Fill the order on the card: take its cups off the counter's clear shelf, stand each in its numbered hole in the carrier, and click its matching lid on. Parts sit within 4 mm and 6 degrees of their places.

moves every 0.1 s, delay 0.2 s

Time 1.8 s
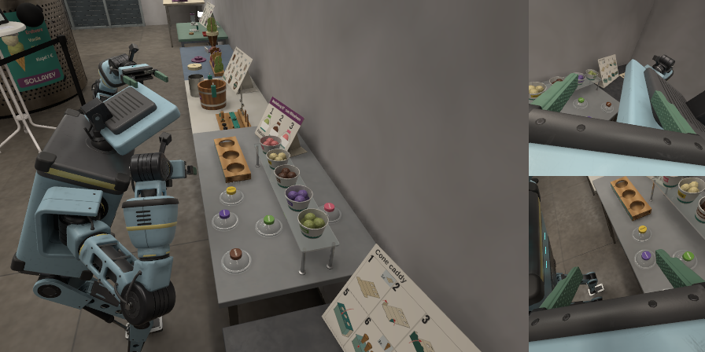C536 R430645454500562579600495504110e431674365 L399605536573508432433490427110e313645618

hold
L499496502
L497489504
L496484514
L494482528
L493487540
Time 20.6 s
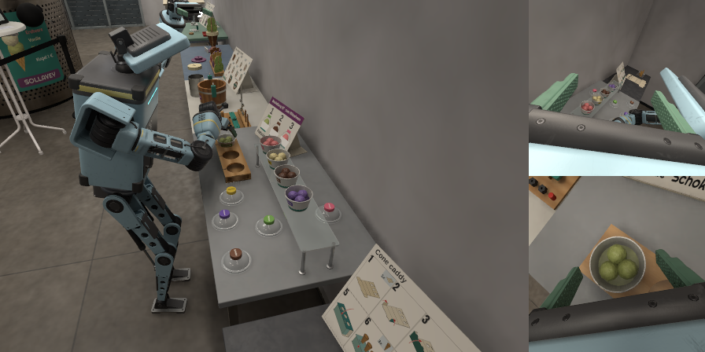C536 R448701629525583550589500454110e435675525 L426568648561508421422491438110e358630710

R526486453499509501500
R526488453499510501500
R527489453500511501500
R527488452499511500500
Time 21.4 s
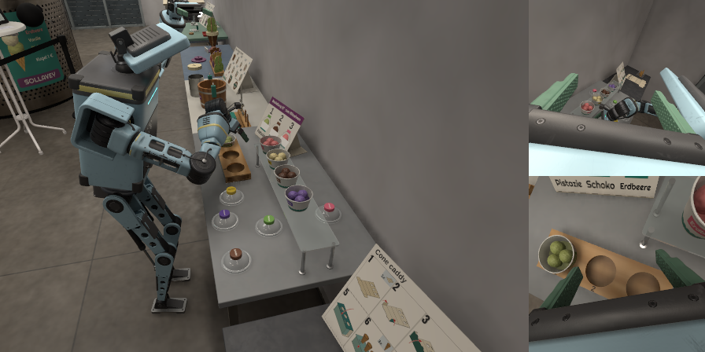C536 R471688586537584539571501429110e440671494 L426568648561508421422491438110e358630710

R526488453499512501500
R527489453499512501500
R528490452499512500500
R528492452499511500500
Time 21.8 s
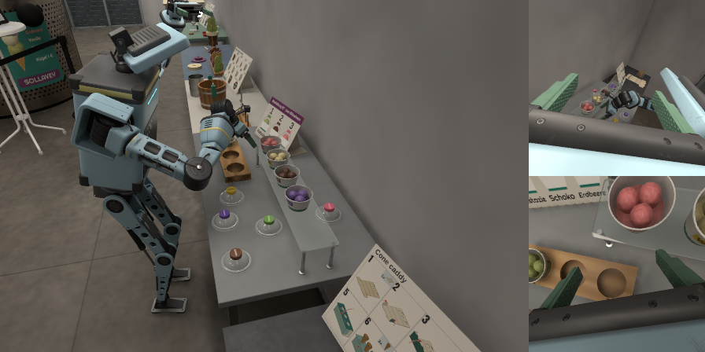C536 R481683568542585532559501419110e440668481 L426568648561508421422491438110e358630710

R529493453499511501500
R529494454499511501500
R530495454499510501500
R530497453499510500500
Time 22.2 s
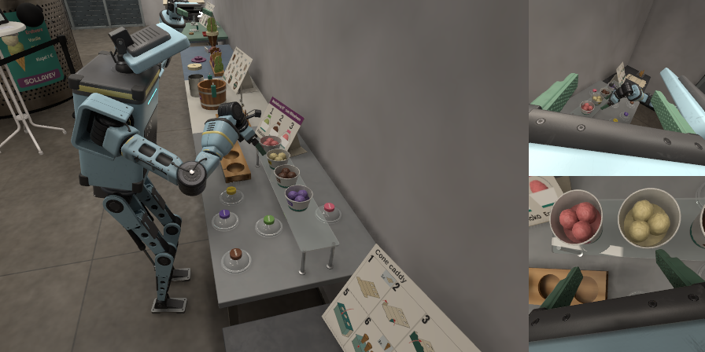C536 R496679545546586523543501410110e438664471 L426568648561508421422491438110e358630710

R530497453499510500500
R530499455499509501500
R529500458500507500500
R523503468500505500500
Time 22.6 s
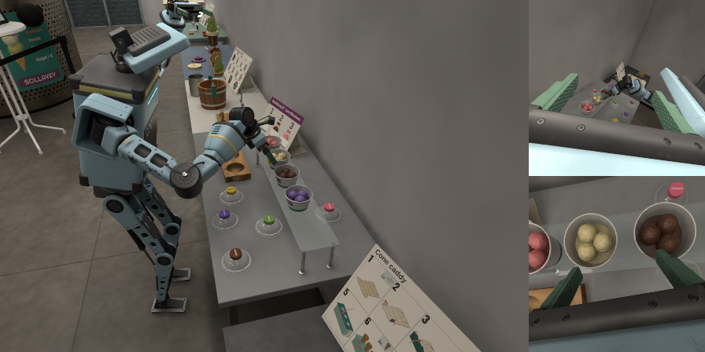C536 R507678527548586516531500405110e436660464 L426568648561508421422491438110e358630710

R516504480499504500500
R508503491
hold
hold
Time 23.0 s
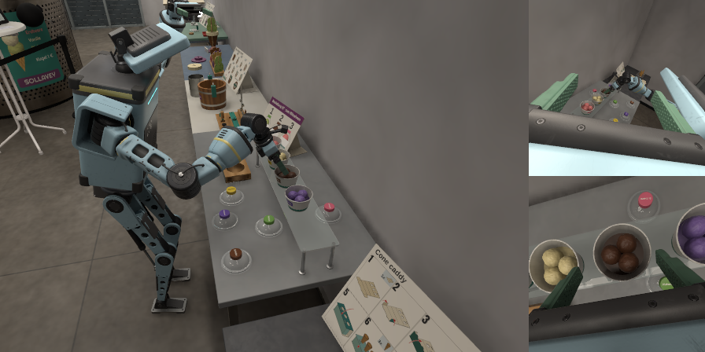C536 R517679515548587512524500403110e435659462 L426568648561508421422491438110e358630710

R500500500
R501501500
R504507501
R507514501
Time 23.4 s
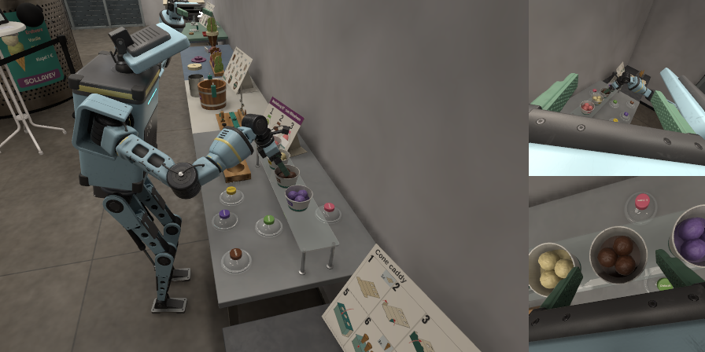C536 R517679515549587512524500403110e435659462 L426568648561508421422491438110e358630710

R509518501
R510518502
R509515502
R507511502
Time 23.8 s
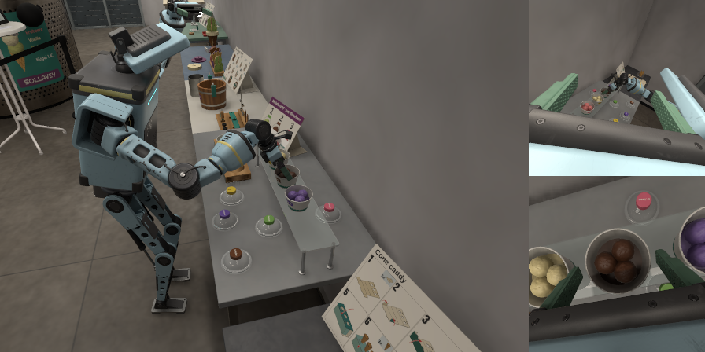C536 R520686516548587512524500403110e436661464 L426568648561508421422491438110e358630710

R503506501
hold
R500501500
R500501499500500500484
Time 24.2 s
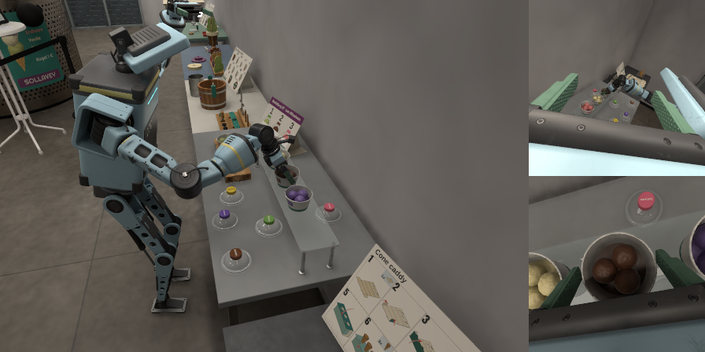C536 R522689516549587512524500403110e436662466 L426568648561508421422491438110e358630710

hold
hold
hold
hold
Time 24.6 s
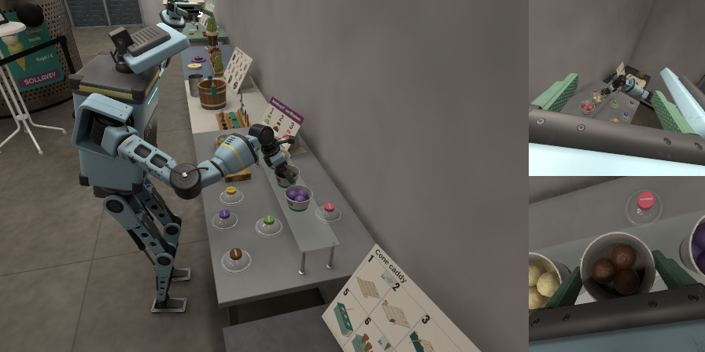C536 R522689516549587512524500403099e436662466 L426568648561508421422491438110e358630710

R500500500500500500494
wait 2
R499491501
R494483501500499500500
R478479504500497500500
R461483507501495500500e488504482
R453490512501494500500
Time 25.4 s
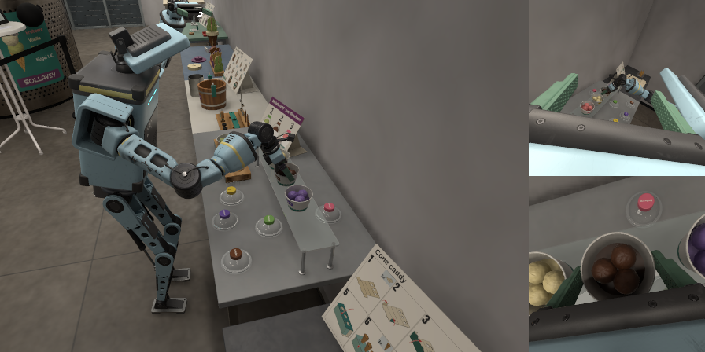C536 R520685516548587512525500403099e435661463 L427568648561508421422490438110e358630710

R451498519500493500500
R455503528500492501500
R460506535500492501500
R465509542500491501500
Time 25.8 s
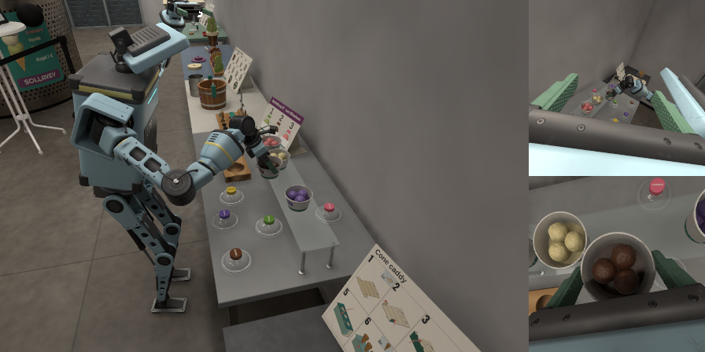C536 R500681523548586517534500406099e430665458 L426568648561508421422491438110e358630710

R470510545500491500500
R473511547500491500500
R476511548500491500500
R478512549501491500500
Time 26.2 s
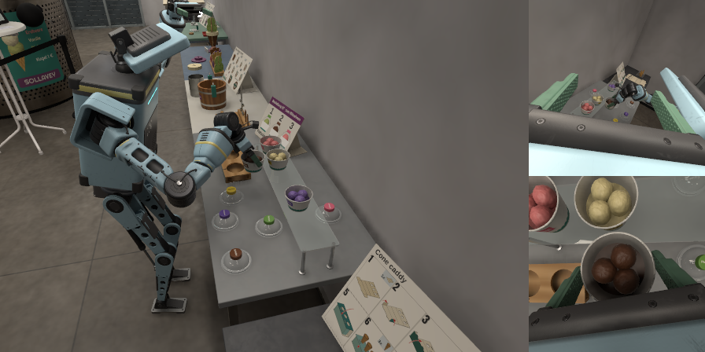C536 R485685540545587523546500411099e432669465 L426568648561508421422491438110e358630710

R479512549501491500500
R479513549500491500500
R479512549500491500500
R479512549500491500500
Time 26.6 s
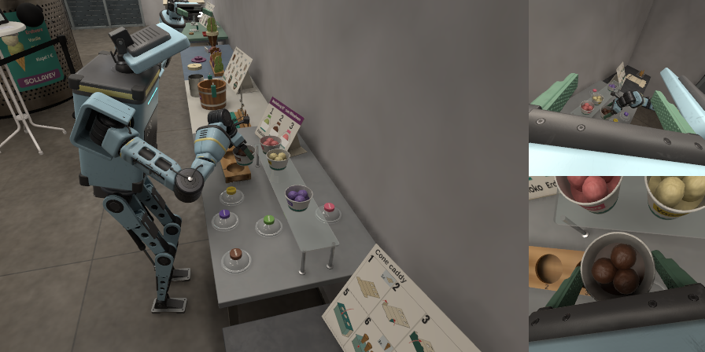C536 R476691562541587529558500418099e436674479 L426568648561508421422491438110e358630710

R479512549500492500500
R479512548501492500500
R479512548501492500500
R480513547500493500500
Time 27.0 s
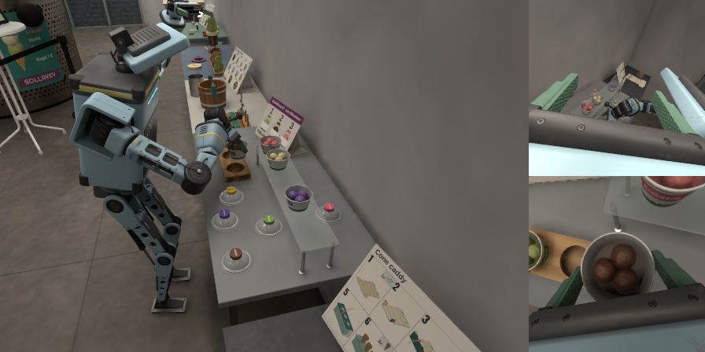C536 R466697583537587533567500426099e437677495 L426568648561508422422491438110e358630710

R481513545500494500500
R486513533500496500500
R491512520501497500500
R496507508
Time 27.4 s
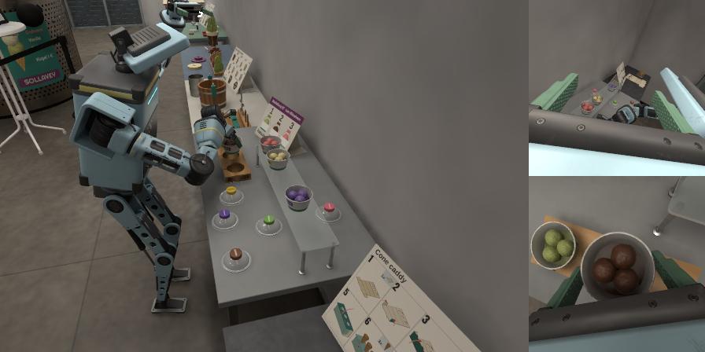C536 R458703604533587537575500433099e436678510 L426568648561508422422491438110e358630710

hold
hold
hold
R501509499
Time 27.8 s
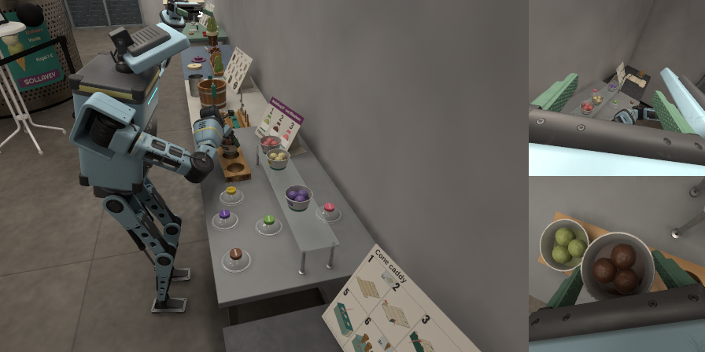C536 R457705606532587538576501435099e435679511 L426568648561508421422491438110e358630710

R502518498
R501523498
R500523499500500499500
R499519500
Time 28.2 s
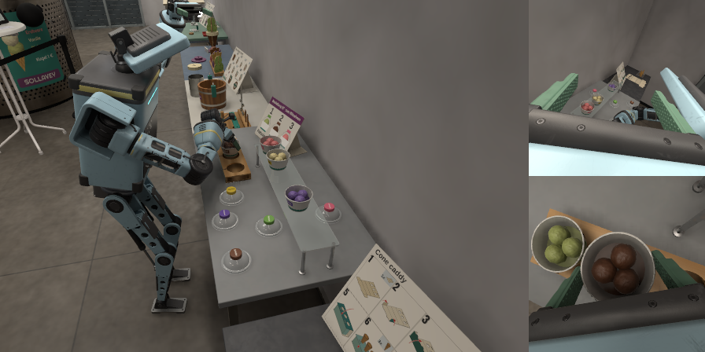C536 R457711605532587538576501434099e434682510 L426568648561508421422491438110e358630710

R500512500
R500505500
hold
R500500500
